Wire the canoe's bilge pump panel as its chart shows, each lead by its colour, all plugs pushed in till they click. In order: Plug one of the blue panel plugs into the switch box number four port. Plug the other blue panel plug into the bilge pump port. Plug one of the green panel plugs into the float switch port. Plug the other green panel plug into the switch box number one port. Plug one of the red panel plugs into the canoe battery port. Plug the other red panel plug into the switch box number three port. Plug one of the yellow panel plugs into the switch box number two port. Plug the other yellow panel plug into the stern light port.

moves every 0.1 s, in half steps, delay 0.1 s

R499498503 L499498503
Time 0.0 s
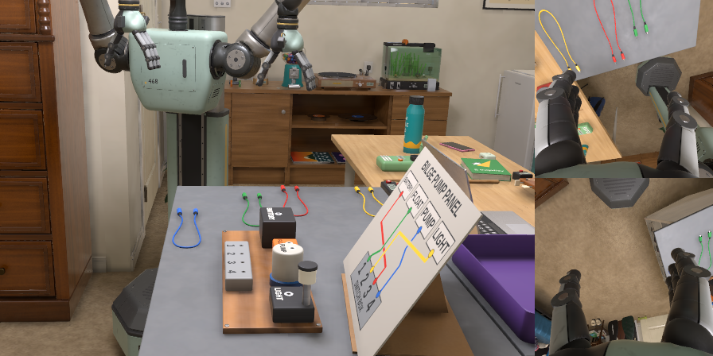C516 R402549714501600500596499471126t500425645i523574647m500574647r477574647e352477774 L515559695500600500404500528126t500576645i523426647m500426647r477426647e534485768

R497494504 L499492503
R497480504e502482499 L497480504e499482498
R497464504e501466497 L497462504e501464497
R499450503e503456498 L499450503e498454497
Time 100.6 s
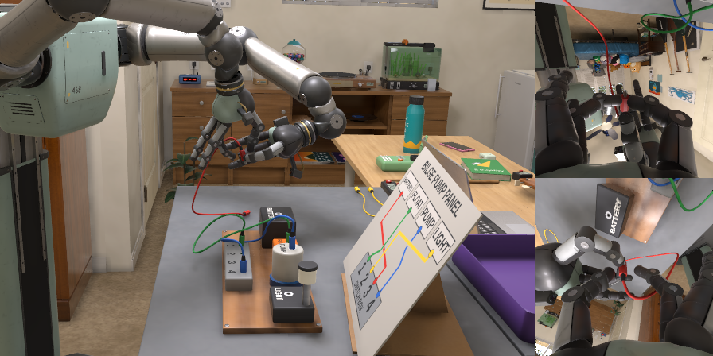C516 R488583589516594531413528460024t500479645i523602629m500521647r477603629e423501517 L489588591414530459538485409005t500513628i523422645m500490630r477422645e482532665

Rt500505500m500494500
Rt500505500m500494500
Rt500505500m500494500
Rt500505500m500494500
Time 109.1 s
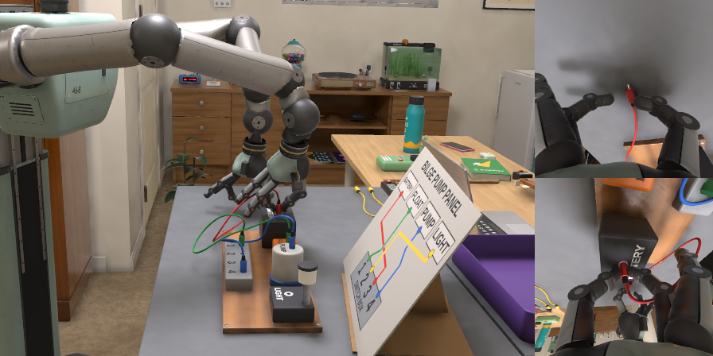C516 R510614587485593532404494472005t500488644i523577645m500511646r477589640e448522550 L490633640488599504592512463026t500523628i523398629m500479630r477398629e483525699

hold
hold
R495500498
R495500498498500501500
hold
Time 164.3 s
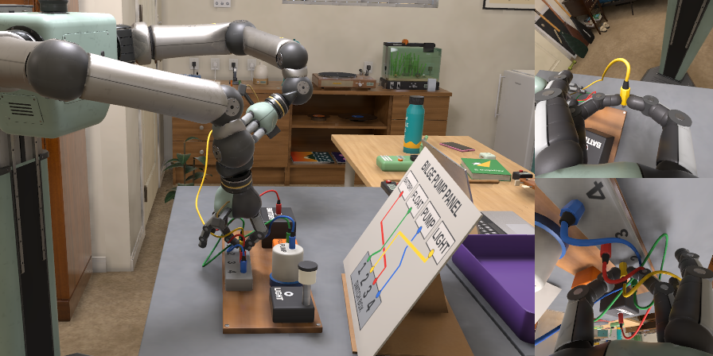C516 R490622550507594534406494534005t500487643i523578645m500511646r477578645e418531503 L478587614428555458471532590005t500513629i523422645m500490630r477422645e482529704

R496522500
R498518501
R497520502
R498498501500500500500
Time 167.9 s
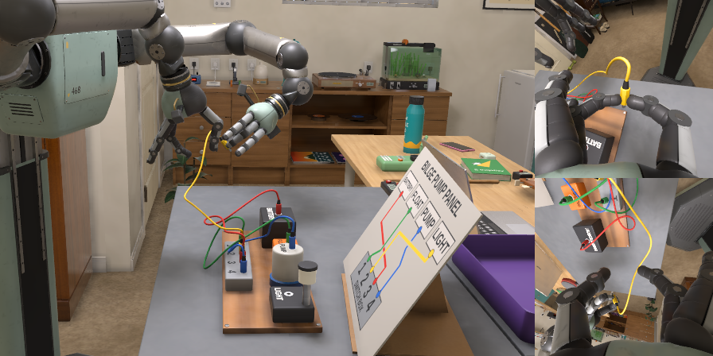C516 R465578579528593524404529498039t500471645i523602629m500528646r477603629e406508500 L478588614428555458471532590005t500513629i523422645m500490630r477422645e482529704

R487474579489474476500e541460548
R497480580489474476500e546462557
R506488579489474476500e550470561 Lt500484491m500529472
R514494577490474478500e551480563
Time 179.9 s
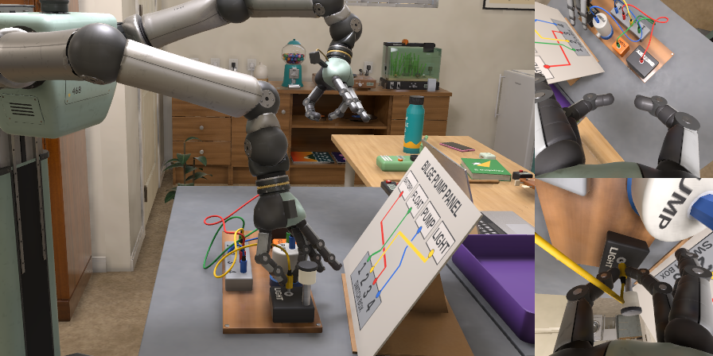C516 R513620506520594472588495547005t500486644i523578645m500509646r477587642e431525515 L534568605478585453430520569026t500523628i523397629m500479631r477399631e479505674

R497508502
R497510502
R498512501
R498514501
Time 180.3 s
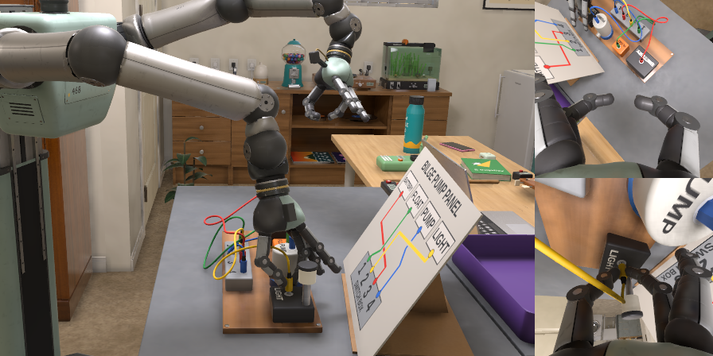C516 R513621506520594471588495547005t500486644i523578645m500509646r477587642e431526515 L534568605478585453430520569026t500523628i523397629m500479631r477399631e479505674

R498518501
R497518502
R497520502
R497522499
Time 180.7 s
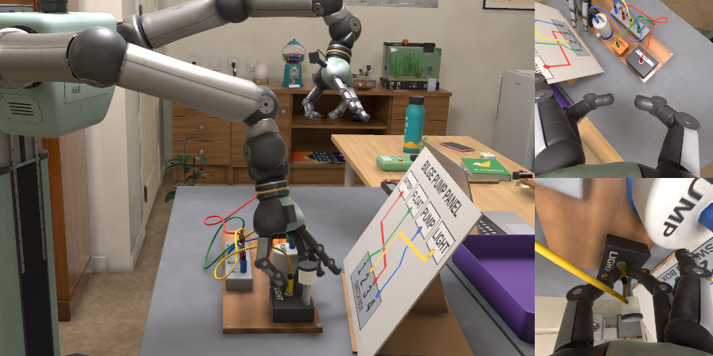C516 R513622506520593471588495546005t500487643i523578645m500509646r477587642e431527516 L534568605478585453430520569026t500523628i523397629m500479631r477399631e479505674

R500500500500500500500
R498500501
hold
hold
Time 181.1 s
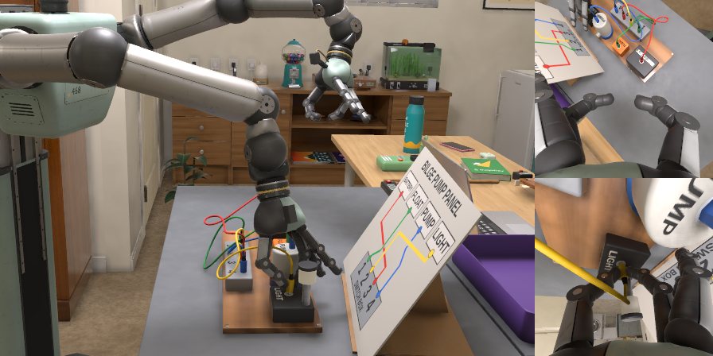C516 R513622506520593471588495546005t500487643i523578645m500509646r477587642e431527515 L534568605478585453430520569026t500523628i523397629m500479631r477399631e479506674

R497502502
hold
R497502502
R497500502501498502500
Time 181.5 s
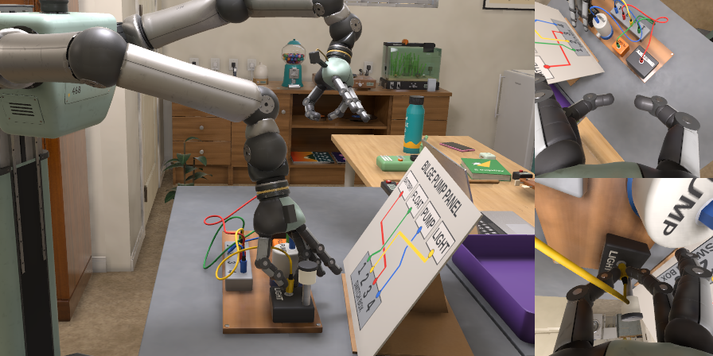C516 R513622506521593471588495546005t500487643i523578645m500509646r477587642e431527515 L534568605478585453430520569026t500523628i523397629m500479631r477399631e479505674

hold
R497500502
hold
hold
R497494502
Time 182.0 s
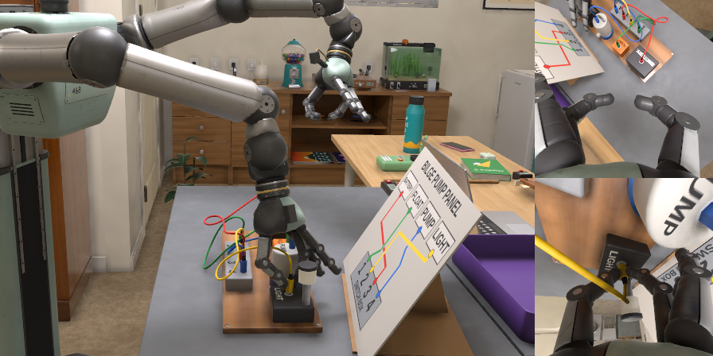C516 R513622506520594471588495547005t500487643i523578645m500509646r477587642e431527515 L534568605478585453430520569026t500523628i523397629m500479631r477399631e479505674

R497488502
R497478502
R497470502
R497474502
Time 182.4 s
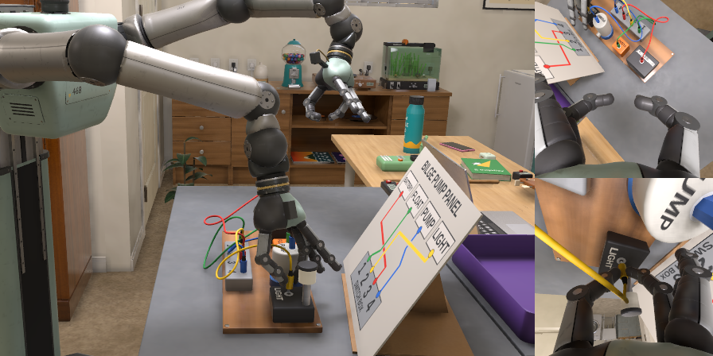C516 R513619506520594471588496547005t500487643i523578645m500509646r477587642e430526515 L534568605478585453430520569026t500523628i523397629m500479631r477399631e479505674

R498482501
R498490501
R498496501
hold
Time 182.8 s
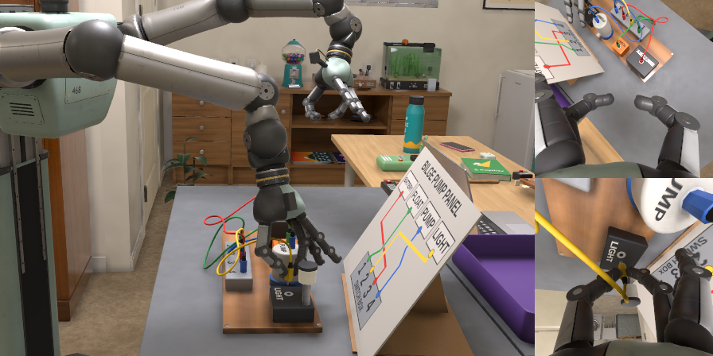C516 R512616506520594472588496547005t500487643i523578645m500509646r477587642e430524515 L534568605478585453430520569026t500523628i523397629m500479631r477399631e479505674

hold
hold
R498502501502500495500
R497508499504500491500
R495510498506500490500
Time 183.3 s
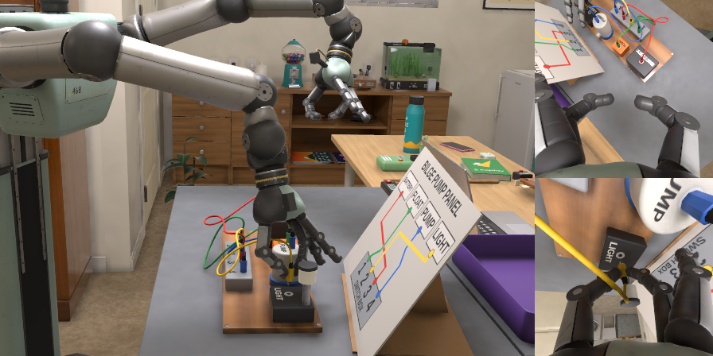C516 R513617506522593472588493547005t500487643i523578645m500509646r477587642e429524514 L534568605478585453430520569026t500523628i523397629m500479631r477399631e479505674

R495510498504500491500
R496510500503500494500
R497508502
R499508503499500498500
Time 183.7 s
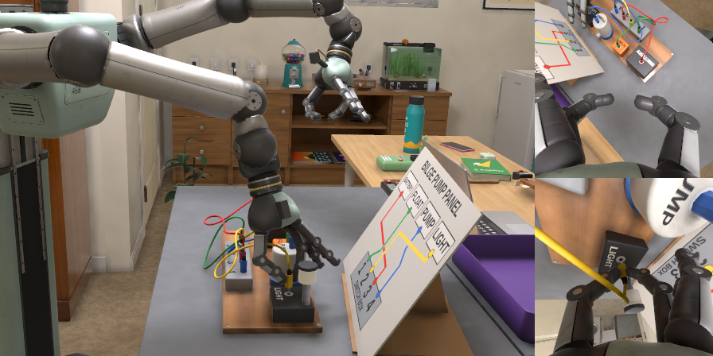C516 R512620506527593475587487547005t500487643i523578645m500509646r477587642e425526509 L534568605478585453430520569026t500523628i523397629m500479631r477399631e479505674

R499508503
R498510501
R498510501
R498514501
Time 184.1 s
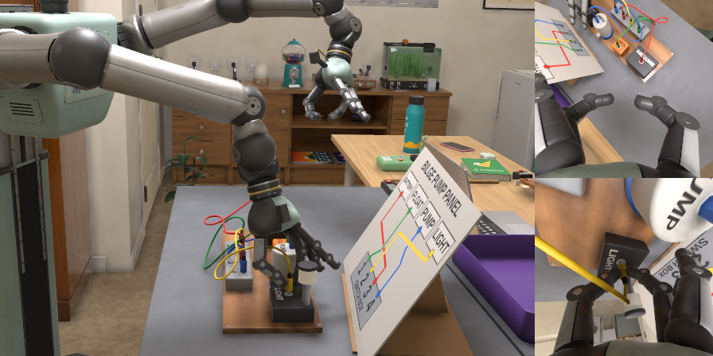C516 R512621506528593474587487547005t500487643i523578645m500509646r477587642e425527509 L534568605478585453430520569026t500523628i523397629m500479631r477399631e479505674

R498516501
R498518501
R498518501
R498520501
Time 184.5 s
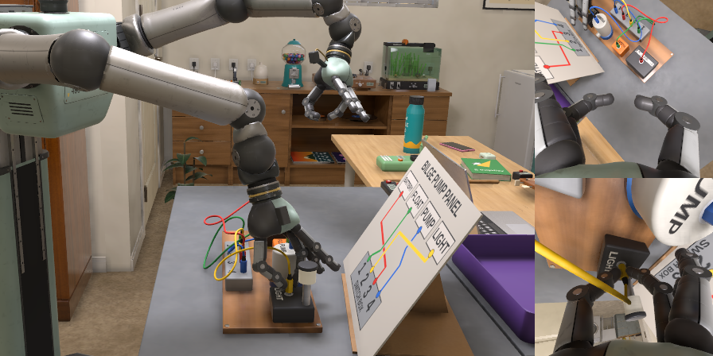C516 R512622506528592474587486547005t500487643i523578645m500510646r477587642e425528509 L534568605478585453430520569026t500523628i523397629m500479631r477399631e479505674

R497522499
R498520501
R498500501
hold
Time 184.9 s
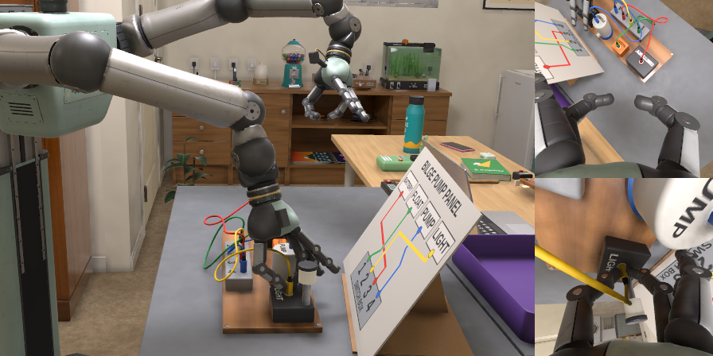C516 R512623506528592474587487547005t500488643i523578645m500510646r477587642e426528509 L534568605478585453430520569026t500523628i523397629m500479631r477399631e479506674

hold
hold
hold
hold
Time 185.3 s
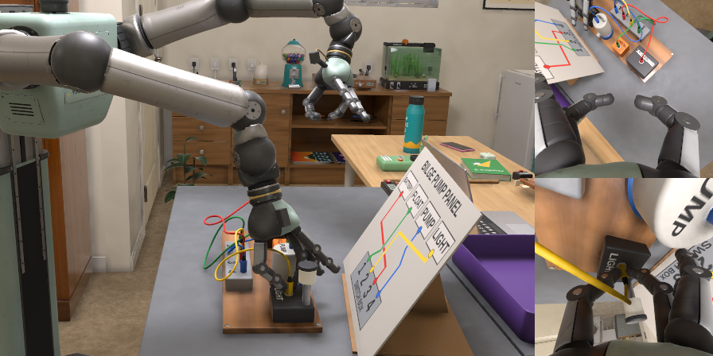C516 R512623506528593474587487547005t500487643i523578645m500510646r477587642e426528509 L534568605478585453430520569026t500523628i523397629m500479631r477399631e479505674

R498500501
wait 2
Rt500515494m500475487r500501499
R498500501500502500500t500501500m500499500r500501500
Rt500499500m500500501
R498500501500500500500m500500499r500501499
R498496501t500499499
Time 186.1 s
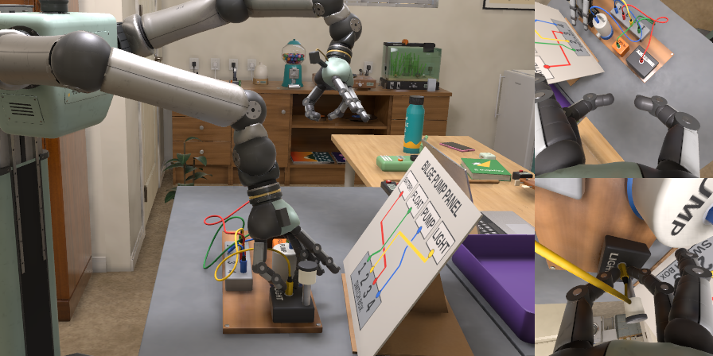C516 R512623506528593474588487546008t500486643i523578645m500512647r477586642e426528509 L534568605478585453430520569026t500523628i523397629m500479631r477399631e479505674

R498490501m500500499r500499501
R498476501t500495500i500502499m500504500
R498462501t500489501i500513493m500512499r500508494
R497446502t500485502i500518489m500515500r500511492
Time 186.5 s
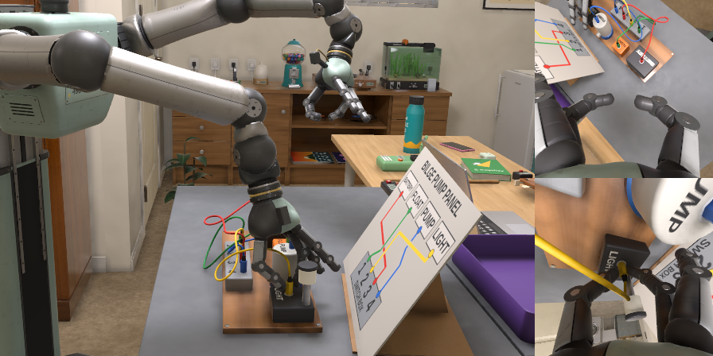C516 R512621506528593474588487546012t500484643i523578645m500513647r477586642e425527509 L534568605478585453430520569026t500523628i523397629m500479631r477399631e479505674

R494434501t500487502i500518488r500509494
R487424501t500492501i500512491r500507495
R474418499t500497500i500508494m500502500r500508493e482460492
R459418496t500501500r500506495e469454485
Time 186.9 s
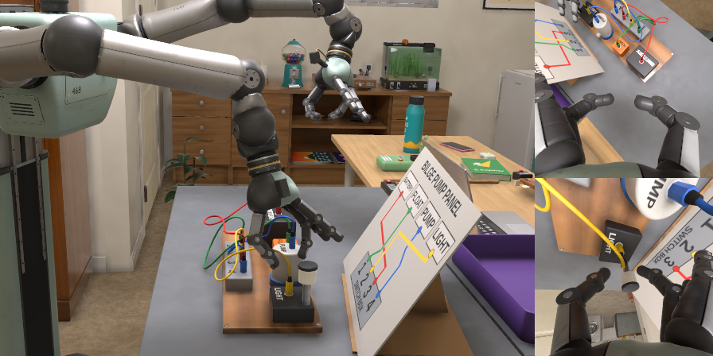C516 R511607506528593475587486547040t500470645i523598633m500527647r477595635e422521508 L534568605478585453430520569026t500523628i523397629m500479631r477399631e479505674

R444418495t500501500i500502498e458456478
R440428495r500504496e455454482
R444442495i500501499e461458488
R460458497i500504496r500503497
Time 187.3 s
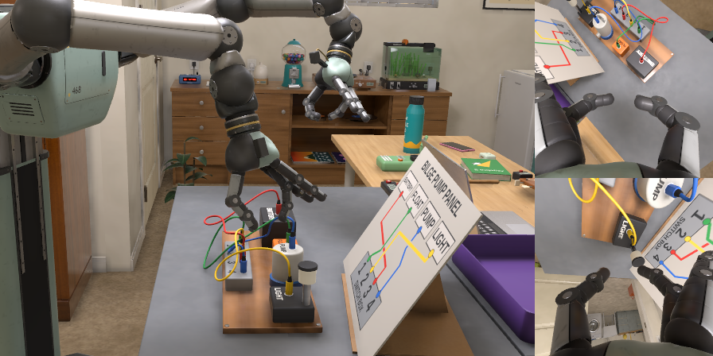C516 R499589505528593475587486547040t500470645i523599632m500528647r477600631e409508502 L534568605478585453430520569026t500523628i523397629m500479631r477399631e479505674

R474472499i500504496r500502498e485482497
R487486501e497486504
Ri500504496
Ri500504496
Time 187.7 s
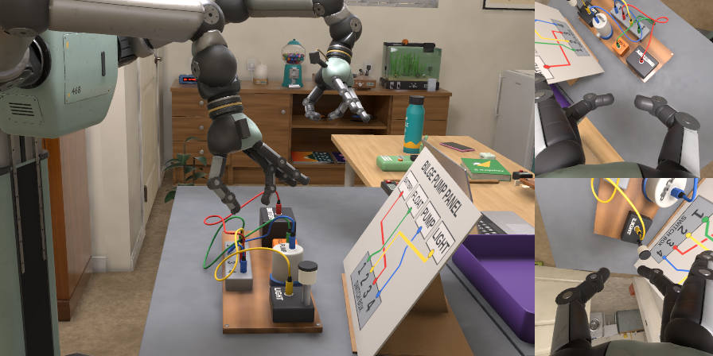C516 R495584504528593475587486546040t500470645i523600632m500528647r477599633e406505501 L534568605478585453430520569026t500523628i523397629m500479631r477399631e479505674

Rr500503498
hold
Rr500504496
hold
